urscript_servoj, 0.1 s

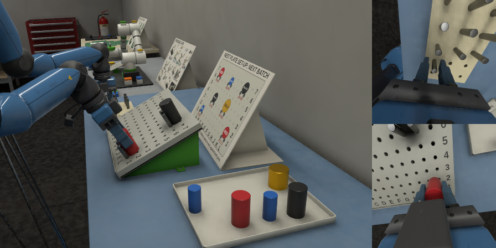R joints -39 -24 120 -27 -81 60, 350 -124 97, 48 -18 -86, -35 -94 0, 39. L joints 16 11 82 0 -93 -126, 489 332 45, 0 0 -100, 94 -34 0, 27. Torso joints 773. Base. Camera -27 -945 474, 54 76 -36, 81 -59 -4
servoj([-0.6806, -0.4122, 2.0962, -0.4630, -1.4052, 1.0460]) # right
rq_move(148) # right
servoj([0.2774, 0.1896, 1.4387, 0.0015, -1.6253, -2.1993]) # left
rq_move(182) # left
set_torso([0.773])
set_base([0.000, 0.000, 0.0000])

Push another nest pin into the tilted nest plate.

servoj([-0.6812, -0.4122, 2.0983, -0.4581, -1.4144, 1.0426]) # right
rq_move(48) # right
servoj([0.2775, 0.1900, 1.4403, 0.0015, -1.6275, -2.1995]) # left
rq_move(255) # left
set_base([0.000, 0.000, -0.0001])
